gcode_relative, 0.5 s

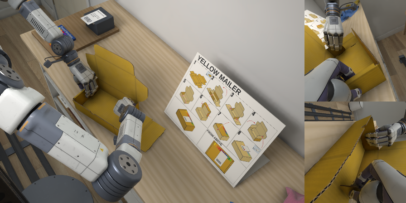R 465 -127 897, 55 15 -82, -26 97 0, 0, tips 14 40 124, 18 51 126, 4 53 125, -12 53 122, -28 50 109. L 374 84 901, -6 -12 -99, -27 96 -10, 5, tips 14 -40 124, 21 -60 126, 4 -60 125, -12 -60 121, -20 -31 63. Base. Camera 73 -798 1907, 38 51 -77, 80 -60 0

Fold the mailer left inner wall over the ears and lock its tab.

T1 M100 (thumb) 1.1 -0.3 0.4
T1 M100 (little) -1.2 0.2 -0.4
T2 G91 G1 X-0.8 Y-3.6 Z-4.6 A2.6 B4.3 C0.3 S0.0
T2 M100 (index) 0.3 0.9 0.5
T2 M100 (middle) -0.2 -1.0 0.5
T2 M100 (little) 3.7 -3.3 10.2
